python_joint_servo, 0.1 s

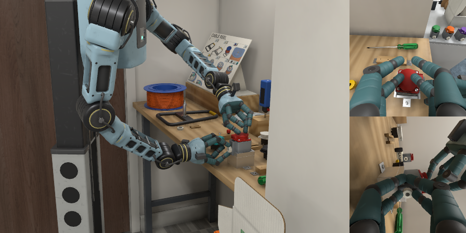R joints -19 -7 -33 67 10 38 -20, 380 61 62, 92 40 0, 3 -6 100, 0, tips 19 -8 127, 19 3 125, -19 15 130, -19 -16 130. L joints 42 55 -83 109 -115 14 -104, 440 61 136, 38 -73 -57, -88 -47 0, 11, tips 19 14 131, 19 -14 131, -19 -14 131, -19 14 131. Torso joints 829. Base. Camera 293 -1351 575, -6 96 -28, 100 6 -1
right.servo_j([-0.332, -0.118, -0.569, 1.174, 0.170, 0.657, -0.345])
right.gripper.move(0.000)
right.move_thumb(0.019, -0.008, 0.127)
right.move_index(0.019, 0.003, 0.125)
right.move_middle(-0.019, 0.015, 0.130)
right.move_ring(-0.019, -0.016, 0.130)
left.servo_j([0.730, 0.965, -1.441, 1.894, -2.015, 0.244, -1.812])
left.gripper.move(0.011)
left.move_thumb(0.019, 0.014, 0.131)
left.move_index(0.019, -0.014, 0.131)
left.move_middle(-0.019, -0.014, 0.131)
left.move_ring(-0.019, 0.014, 0.131)
torso.move(0.829)
base.move(0.000, 0.000, 0.000)

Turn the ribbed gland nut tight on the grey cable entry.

right.servo_j([-0.328, -0.116, -0.574, 1.178, 0.182, 0.654, -0.316])
right.move_thumb(0.019, -0.009, 0.128)
right.move_index(0.019, 0.003, 0.126)
right.move_middle(-0.019, 0.002, 0.125)
right.move_ring(-0.019, -0.002, 0.125)
left.servo_j([0.727, 0.957, -1.446, 1.881, -2.017, 0.242, -1.817])
left.gripper.move(0.012)
left.move_thumb(0.018, 0.014, 0.131)
left.move_middle(-0.019, -0.015, 0.132)
left.move_ring(-0.019, 0.019, 0.134)
